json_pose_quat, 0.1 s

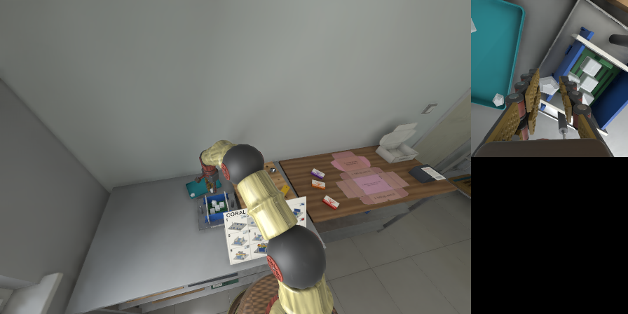R 660 265 987, 2 1 -100, -77 -64 -2, 27. Base. Camera 62 187 1834, 71 -8 -70, -10 -99 0
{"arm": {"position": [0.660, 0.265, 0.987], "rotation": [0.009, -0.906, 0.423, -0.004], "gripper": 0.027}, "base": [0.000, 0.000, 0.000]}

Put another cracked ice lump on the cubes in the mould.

{"arm": {"position": [0.623, 0.234, 0.983], "rotation": [0.001, -0.819, 0.574, 0.001], "gripper": 0.020}}
